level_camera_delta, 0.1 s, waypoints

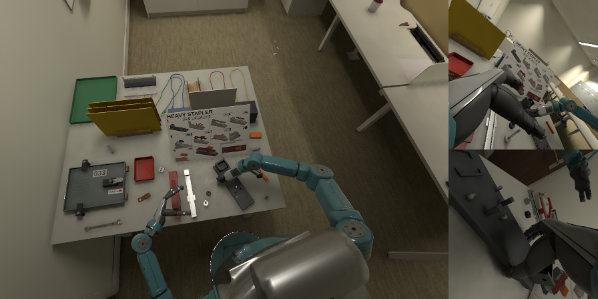R 67 1098 359, -21 93 31, -83 0 -56, 75, tips 15 2 125, 21 92 126, 4 92 126. L -126 914 183, 93 15 34, 36 -9 -93, 96, tips 15 12 123, 21 -106 124, 4 -106 125. Base. Camera 1966, 4 91 42, 100 -5 0

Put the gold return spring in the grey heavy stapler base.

R519500505500512499486t501520500i500487501m500492500 L500500500
